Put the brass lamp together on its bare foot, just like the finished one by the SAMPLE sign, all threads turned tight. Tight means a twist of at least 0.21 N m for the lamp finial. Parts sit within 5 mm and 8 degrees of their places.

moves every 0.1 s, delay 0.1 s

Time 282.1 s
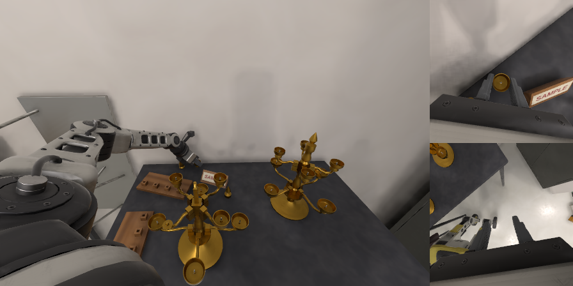C533 R603552233507598518593500463047e604521155 L479632409543582537565500424034e426553332 E542533

hold
hold
hold
L501483493500506500500
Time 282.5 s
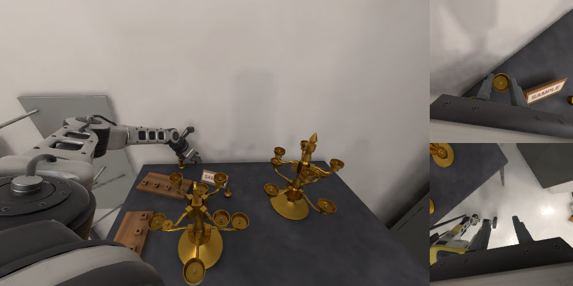C533 R603552233507598518593500463047e604521155 L479628409543582537565500424034e425551332 E542533

L501467484500512500500
L501457477500519500500
L502455473500525500500
L503454471500530500500
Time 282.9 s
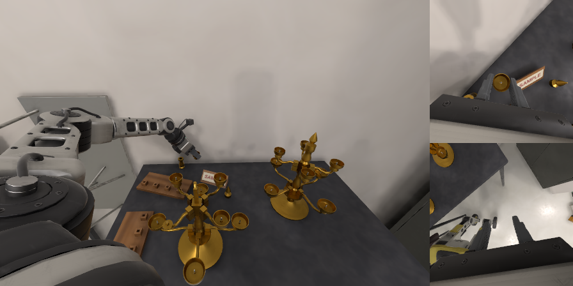C533 R603552233507598518593500463047e604521155 L479614402550582527547501412034e418546329 E542533

L503455469499534500500
L502456470499536500500
L501457471499536499500
L500460470499537500500
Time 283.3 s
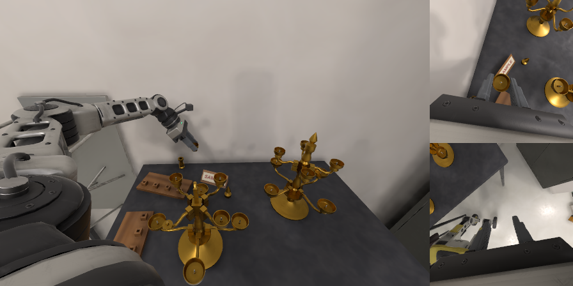C533 R603552233507598518593500463047e604521155 L479595389557582500499501400034e413541326 E542533

L500463468499537500500e509494508
L499467466499537500500
L498471463499537500500
L498477460499537500500
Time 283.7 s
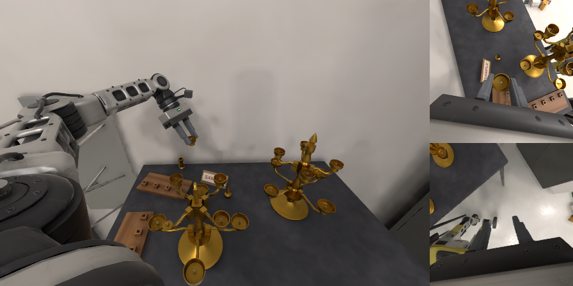C533 R603552233507598518593500463047e604521155 L479580375548582470447500415034e416539328 E542533

L497481458500537500500
L497486457500537500500
L496491455499537500500
L496496454499536500500
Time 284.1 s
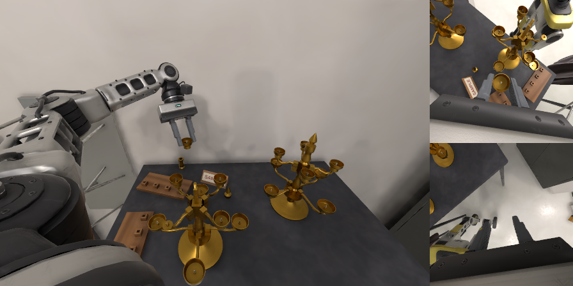C533 R603552233507598518593500463047e604521155 L477572354522583448407500462034e418538329 E542533

L495499454499536500500
Re500501500 L495500453499537500500e500493500
Re500501501 L496500452499537500500e500487500
L496499450499535500500e501488499
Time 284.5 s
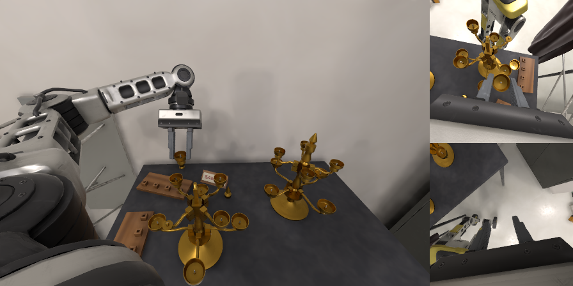C533 R603552233507598518593500463047e604521155 L475572336495583444400500509034e417537329 E542533

L495499449499534500500e502492501
L496500451499531500500e506496504
L497501453499527500500e508496505
L498504459499521500500
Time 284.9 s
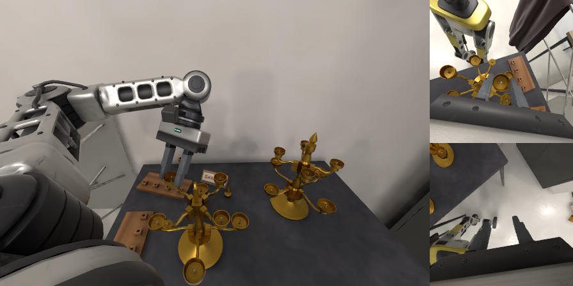C533 R603552233507598518593500463047e604521155 L473571315469583453416500555034e418533330 E542533

L499507466499515500500
L500510475499508500500
L500512485
L500508493500501500500
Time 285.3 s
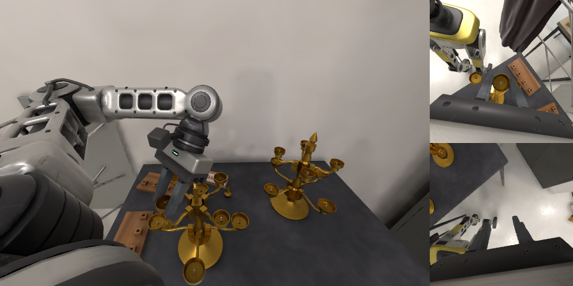C533 R603552233507598518593500463047e603521155 L472575301460582459428500570034e422533332 E542533

hold
L500500500500500500500
L500500500
hold
hold
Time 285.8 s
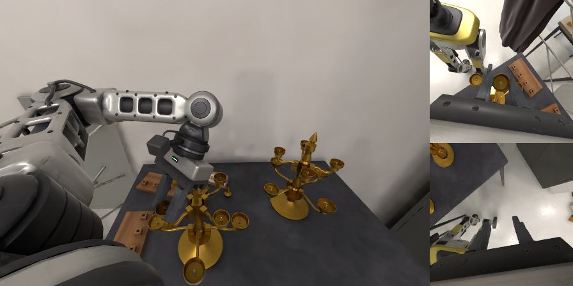C533 R603552233507598518593500463047e604521155 L472576301460582460429500570034e423533332 E542533

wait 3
L500506500
L499512499
L499512499
L499510500
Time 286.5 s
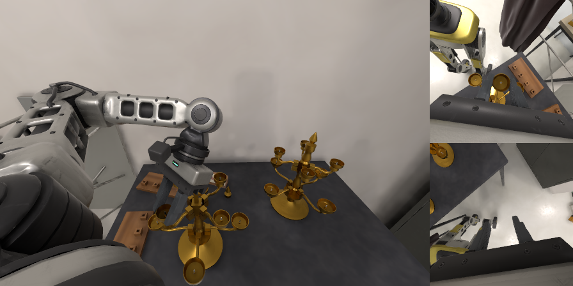C533 R603552233507598518593500463047e604521155 L472580300460582460429500570034e422534332 E542533

L500508500
L500506500
L500505500
L500504500
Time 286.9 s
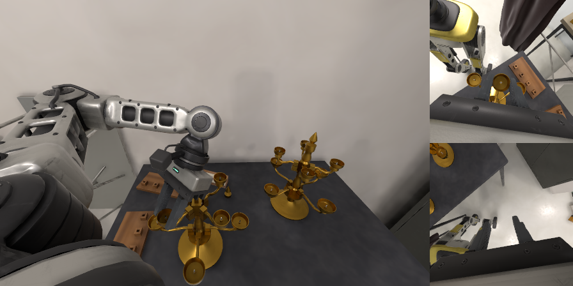C533 R603552233507598518593500463047e603521155 L472583300460582460429500570034e422535332 E542533

hold
hold
hold
L500500500500500500513
hold
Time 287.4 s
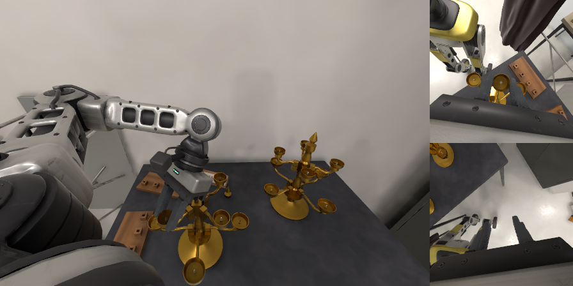C533 R603552233507598518593500463047e604521155 L472583300460582460429500570034e422535332 E542533

hold
hold
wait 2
L501482500500498500500
L501464502500494500500
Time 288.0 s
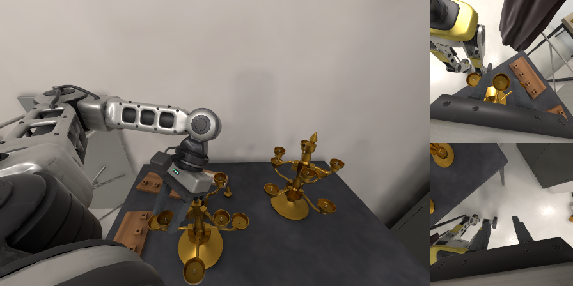C533 R603552233507598518593500463047e604521155 L472583300460582459428500570047e422535332 E542533

L499463514501484499500
L497471528502474499500
L496483539502467499500
L496494545503464499500
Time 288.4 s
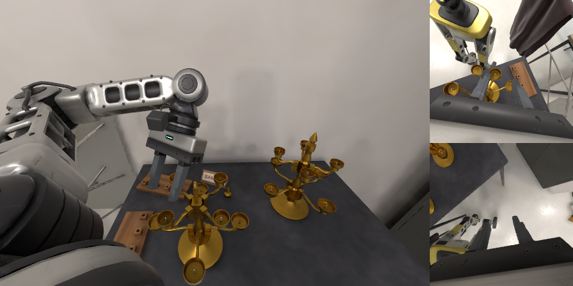C533 R603552233507598518593500463047e604521155 L472568309475584452411500546047e416533328 E542533

L497499546503463499500
L497501544503463500500
L497504542504463501500
L498506540504463501500
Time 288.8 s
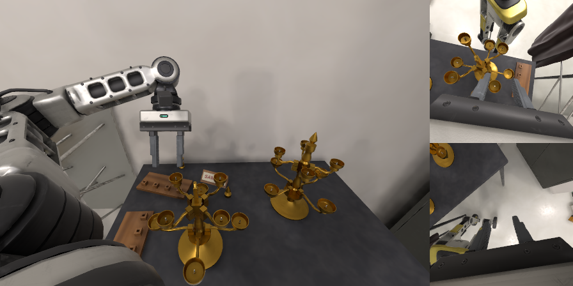C533 R603552233507598518593500463047e604521155 L470568328504586449400500492047e408535321 E542533

L498508539504463501500
L497510538504462502500
L497512537503462502500
L497514536503463502500
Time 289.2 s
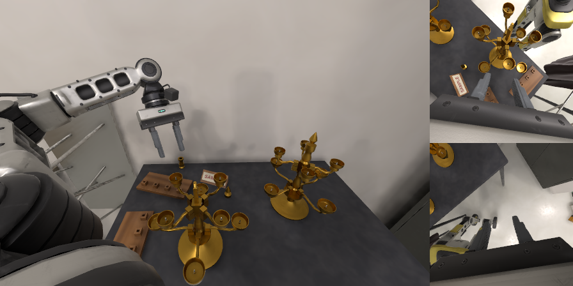C533 R603552233507598518593500463047e604521155 L469571345528589463421500439047e403537317 E542533

Re500499500 L496517535503463503500e494505493
L496519534502463503500
L496520533502463503500
L495522531501464504500
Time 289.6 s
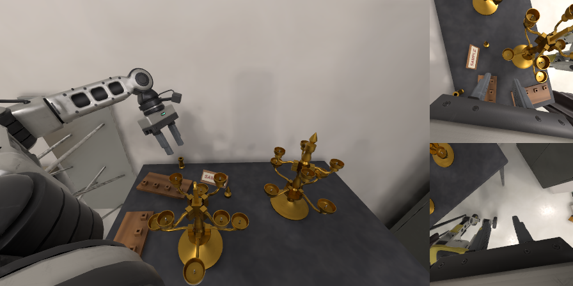C533 R603552233507598518593500463047e604521155 L468579361539591486466500406047e401538314 E542533

L495523530501464503500
L494524530501463503500
L494525530500462503500
L494526530499463503500
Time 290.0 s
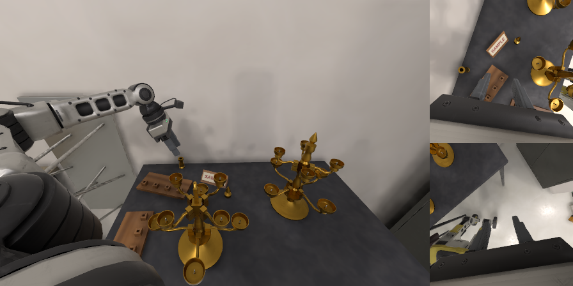C533 R603552233507598518593500463047e604521155 L465589374536593508521500402047e400538313 E542533

L493526530499463503500
L492527531498463503500
L492529532498463503500
L492530533498463503500
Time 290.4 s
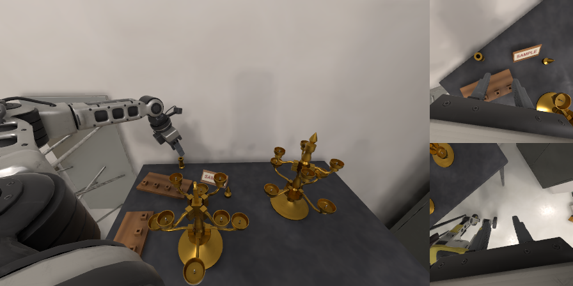C533 R603552233507598518593500463047e603521155 L462601388523595522570499429047e405538318 E542533

L492532534498464502500
L491533534497466501500e533503526
L492531530498472501500e533504523
L495526525499479501500e531506518
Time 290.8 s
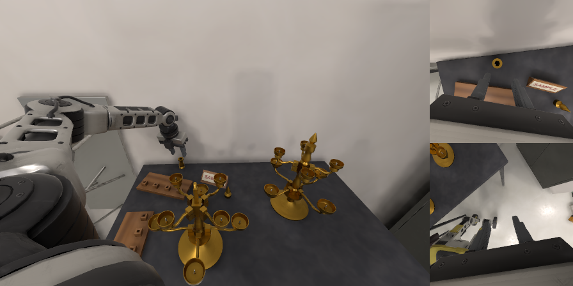C533 R603552233507598518593500463047e603521154 L458617404506596526598500478047e420540331 E542533

L496522518499487500500
L498518512500493500500
L499511506
hold
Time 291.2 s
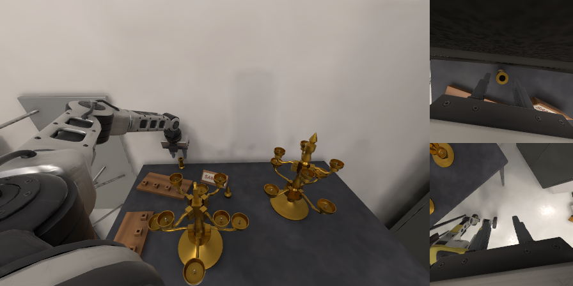C533 R603552233507598518593500463047e603521155 L457625410502597526600500491047e428543335 E542533

L500499500500500500500
hold
hold
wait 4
L501510500
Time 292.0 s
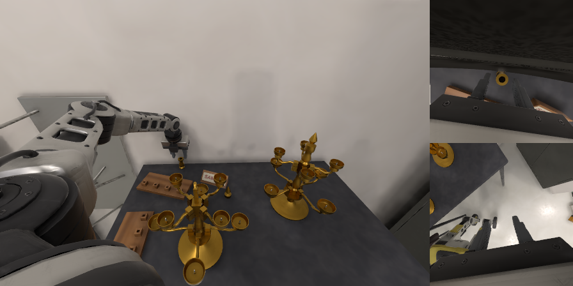C533 R603552233507598518593500463047e603521155 L457625410502597526600500491047e429543335 E542533

L502520501
L502524501
L501522500
L500517500
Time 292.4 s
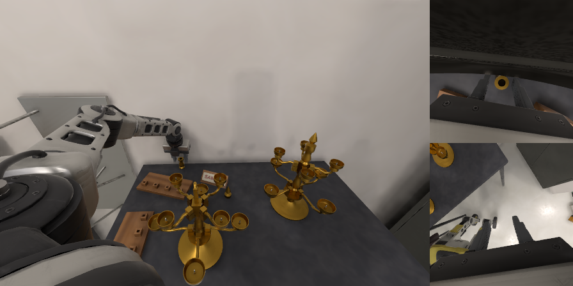C533 R603552233507598518593500463047e603521155 L457632410502597526600500491047e432546336 E542533

L500511500
L500506500
L500503500
hold
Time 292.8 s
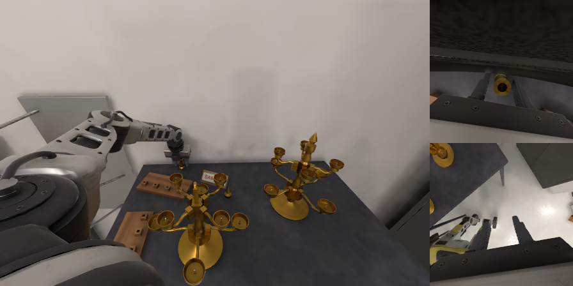C533 R603552233507598518593500463047e603521155 L457637410502597526600500491047e434549336 E542533

hold
L500500500500500500487
hold
hold
